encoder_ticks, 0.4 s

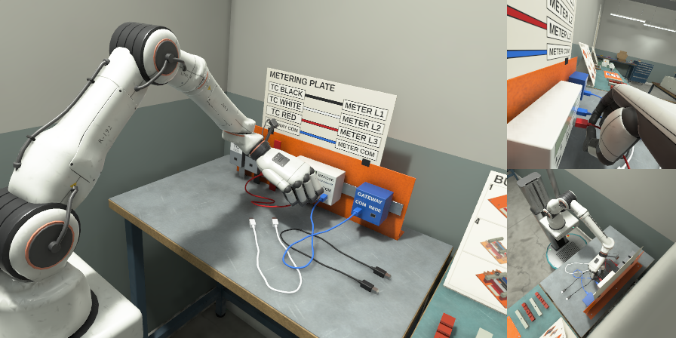R joints -9 41 89 -87 76 131, 755 -104 72, 39 -27 -88, -16 -96 23, 0, tips 24 53 155, 26 77 157, 9 61 105, -14 57 94, -30 55 84. Torso joints 512. Base. Camera -100 -543 596, 72 55 -42, 63 -77 8
1946,2513,3057,1063,2914,3537,0,24,53,155,26,77,157,9,61,105,-14,57,94,-30,55,84,512,0,0,2048

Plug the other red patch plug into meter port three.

1946,2549,2995,1069,2944,3511,0,27,66,149,29,64,150,9,61,97,-14,57,86,-29,57,77,512,0,0,2048
